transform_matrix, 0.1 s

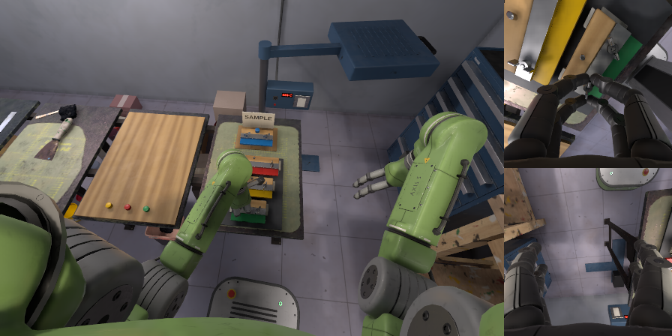R 433 -311 204, 0 0 -100, 0 100 0, 126, tips 18 -74 147, 18 74 147, -18 74 147, -18 -74 147. L 383 106 59, 0 0 -100, -83 -55 0, 0, tips 18 10 146, 18 -6 146, -18 -8 146, -18 4 146. Base. Camera 100 11 782, 52 9 -85, 17 -99 0
right matrix: -1.000 0.000 -0.002 0.433 0.000 1.000 0.000 -0.311 0.002 0.000 -1.000 0.204; gripper: 0.126; thumb: 0.018 -0.074 0.147; index: 0.018 0.074 0.147; middle: -0.018 0.074 0.147; ring: -0.018 -0.074 0.147
left matrix: 0.553 -0.834 -0.004 0.383 -0.834 -0.553 0.001 0.106 -0.002 0.003 -1.000 0.059; gripper: 0.000; thumb: 0.018 0.010 0.146; index: 0.018 -0.006 0.146; middle: -0.018 -0.008 0.146; ring: -0.018 0.004 0.146
base: 0.000 0.000 0.000

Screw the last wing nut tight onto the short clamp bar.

right matrix: -1.000 0.000 -0.002 0.433 0.000 1.000 -0.001 -0.311 0.002 -0.001 -1.000 0.204
left matrix: 0.552 -0.834 -0.004 0.383 -0.834 -0.552 0.000 0.106 -0.002 0.003 -1.000 0.056; thumb: 0.018 0.005 0.145; index: 0.020 0.001 0.144; middle: -0.018 0.000 0.143; ring: -0.018 -0.003 0.143
